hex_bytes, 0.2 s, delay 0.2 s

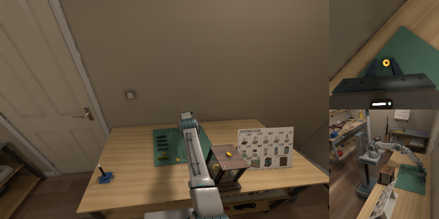R 241 755 835, 31 87 40, 79 1 -62, 37. Base. Camera 810, 0 55 83, 100 0 0

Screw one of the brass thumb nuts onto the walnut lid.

7D380284A800800800AA8800800800
